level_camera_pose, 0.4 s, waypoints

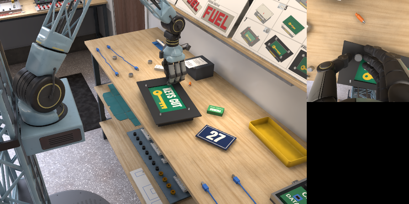R 74 791 1337, -1 100 1, 47 1 -88, 31, tips 0 -28 176, 30 26 178, 0 26 178, -30 26 178. Camera 869, -1 57 82, 100 2 0
R519698584499600501547501412031t500500500i500500500m500500500r500500500

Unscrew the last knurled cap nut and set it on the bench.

R518698584500600500478500403020t500506500i500495500m500496500r500496500
